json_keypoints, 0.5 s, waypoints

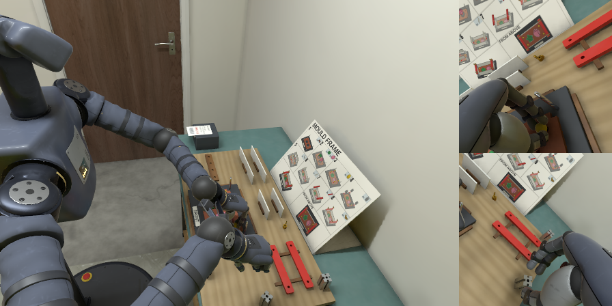R 518 -306 184, 1 0 -100, 98 19 1, 24, tips 15 27 124, 24 66 125, 6 67 125, -10 40 66, -21 40 59. L 552 -88 65, 3 1 -100, -98 -17 -4, 6, tips 15 -32 124, 24 -53 126, 6 -54 125, -10 -43 56, -22 -42 51. Base. Camera 328 -667 847, 23 75 -62, 97 -24 7
{"right": {"points": [516.9, -305.6, 304.3, 495.9, -309.9, 184.2, 539.2, -301.4, 184.4], "thumb": [15.3, 27.4, 124.3], "index": [24.0, 66.5, 125.1], "middle": [6.5, 66.6, 124.9], "ring": [-9.8, 40.1, 65.8], "little": [-21.2, 39.5, 59.4]}, "left": {"points": [548.2, -89.8, 185.0, 539.6, -90.7, 64.7, 565.0, -86.2, 65.6], "thumb": [15.3, -32.4, 124.0], "index": [24.1, -52.6, 125.8], "middle": [6.0, -53.9, 125.3], "ring": [-9.9, -43.0, 56.2], "little": [-21.8, -41.5, 50.8]}, "base": [0.0, 0.0, 0.000]}

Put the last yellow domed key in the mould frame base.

{"right": {"points": [518.1, -305.4, 304.4, 495.8, -309.6, 184.5, 539.3, -301.1, 184.3], "thumb": [15.1, 26.6, 124.3], "middle": [6.5, 66.4, 124.9], "ring": [-9.9, 39.9, 65.4], "little": [-21.8, 39.5, 59.0]}, "left": {"points": [551.0, -90.1, 175.4, 545.2, -90.5, 55.2, 564.9, -87.0, 55.9], "thumb": [17.0, -40.5, 121.9], "index": [22.6, -46.4, 123.6], "middle": [6.0, -50.7, 124.0], "ring": [-10.0, -42.9, 56.1], "little": [-21.1, -40.7, 51.2]}}
